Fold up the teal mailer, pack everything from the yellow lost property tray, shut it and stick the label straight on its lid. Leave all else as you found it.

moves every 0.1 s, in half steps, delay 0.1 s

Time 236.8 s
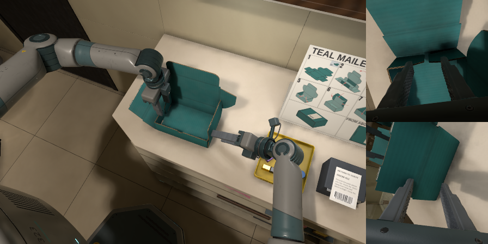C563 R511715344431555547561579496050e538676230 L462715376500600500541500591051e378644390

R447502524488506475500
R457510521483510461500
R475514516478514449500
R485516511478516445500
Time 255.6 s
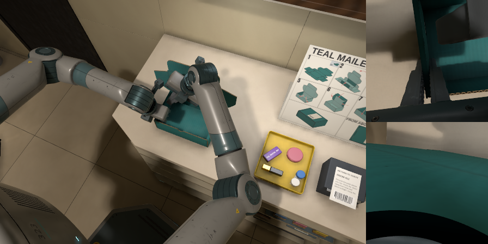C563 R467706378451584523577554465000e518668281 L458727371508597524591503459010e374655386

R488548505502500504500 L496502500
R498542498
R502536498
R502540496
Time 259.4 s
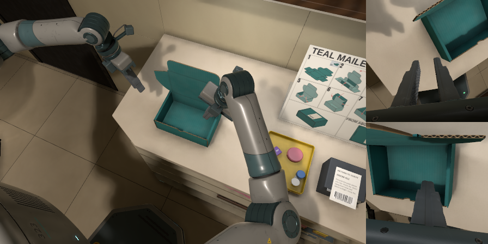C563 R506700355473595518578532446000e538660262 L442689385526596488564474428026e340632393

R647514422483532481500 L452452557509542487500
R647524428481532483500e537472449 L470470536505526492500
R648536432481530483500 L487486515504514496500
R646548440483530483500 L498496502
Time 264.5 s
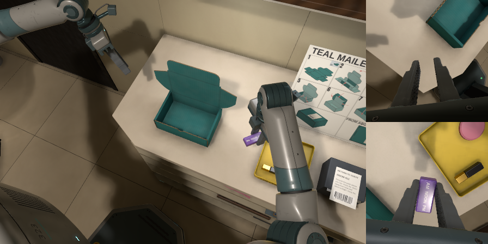C563 R543706337501600500532500405029e546654252 L433680397531594485539473412026e329627391

R361482544500542504500e477478572
R361492546500542502500e467484576
R361504550500542502500e455494581
R363508551500542502500e444506584
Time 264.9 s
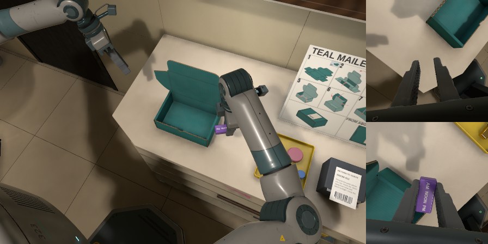C563 R519703346501600500507500400029e544650263 L433680397531594485539473412026e329627391

R363514551500542502500e436512585
R365514551500542500500e434504585
R365514549502542500500e427504583
R369512549502542500500
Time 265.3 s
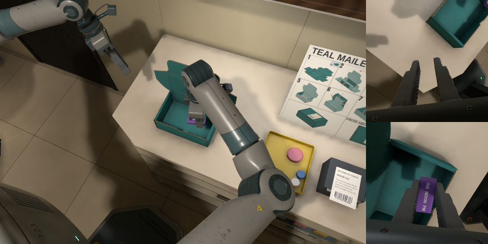C563 R495706355501600499481499402029e533650278 L433680397531594485539473412026e329627391

R383510542502536502500
R406508534502530502500
R443504520
R474502508502508500500
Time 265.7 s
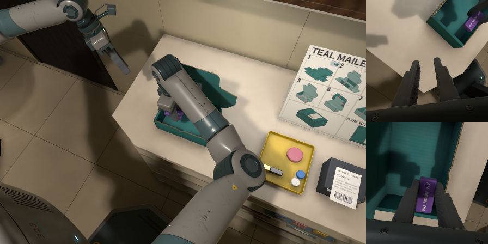C563 R475708363500600500460500408029e520653290 L433680397531594485539473412026e329627391

hold
R500498496
hold
R500502498
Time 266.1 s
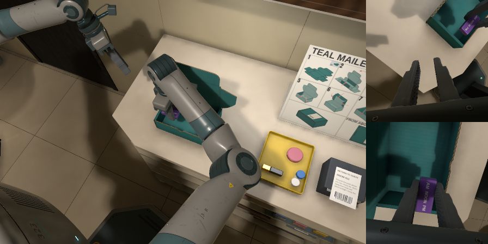C563 R473708364500600500459501409029e517654292 L433680396531594485539473412026e329627391

R502530498
R502562498
R502588498e485534489
R502594498e483536489
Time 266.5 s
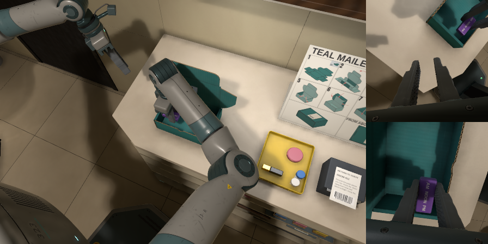C563 R473715364500600500459500409029e517656291 L433680397531594485539473412026e329627391

R502580498
R500560498
R500532498
hold
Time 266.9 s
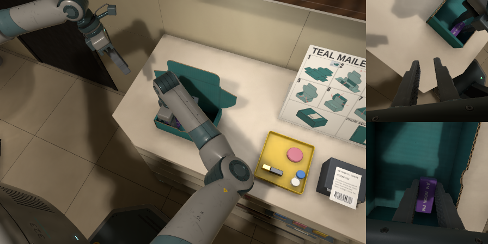C563 R473728364500600500459500409029e514662289 L433680397531594485539473412026e329627391

hold
hold
R500498496500500500510
R500498496500500500509
hold
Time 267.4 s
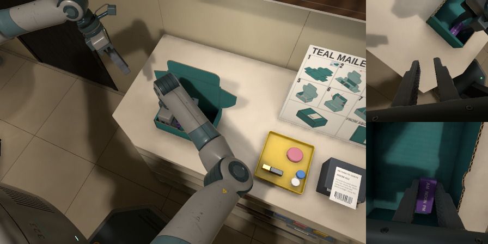C563 R474730364500600500459501409037e514663289 L433680397531594485539473412026e329627391

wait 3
R500492498
R500466498
R500432498
R500404498
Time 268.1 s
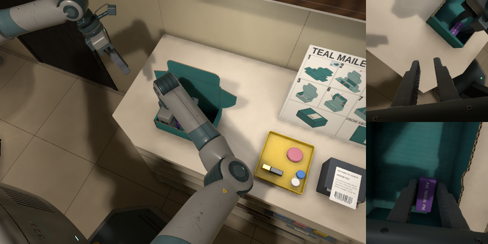C563 R473728364500600500459500409038e514662289 L433680397531594485539473412026e329627391

R504394494e519450519
R525396480
R554410464
R590438444
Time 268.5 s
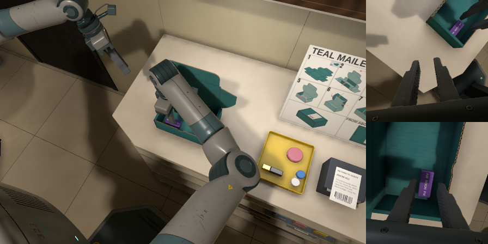C563 R474713364501600501459501409038e518655291 L433680397531594485539473412026e329627391

R619466428
R635486419e592488406
R639492416e587486400
R639492416498502500500e581482398
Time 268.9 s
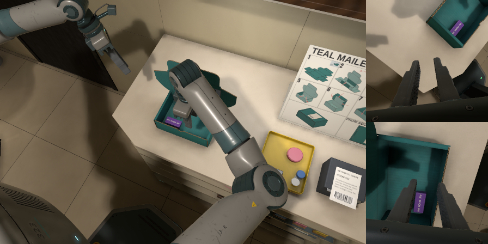C563 R493703353500600501459501409038e533652278 L433680397531594485539473412026e329627391

R637494416e573482395
R639502416
R639510416
R637522416
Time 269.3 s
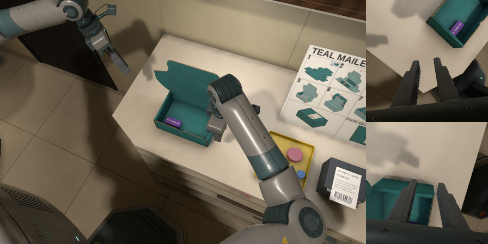C563 R517702338500600500458500409038e546649259 L433680397531594485539473412026e329627391

R635532419
R633540421e530492404
R629546423e524490412
R615542430
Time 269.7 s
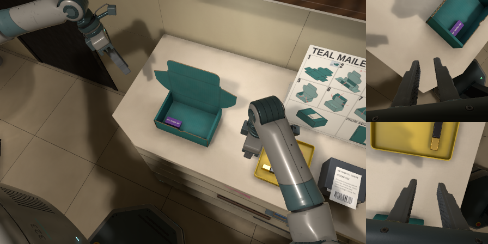C563 R541708324500600500458500409038e553647240 L433680396531594485539473412026e329627391

R592536442
R558522464
hold
hold
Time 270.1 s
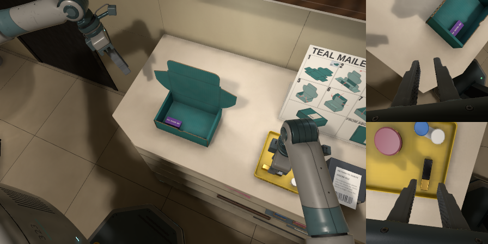C563 R558714314500600500458500409038e556646228 L433680396531594485539473412026e329627391

hold
hold
hold
hold
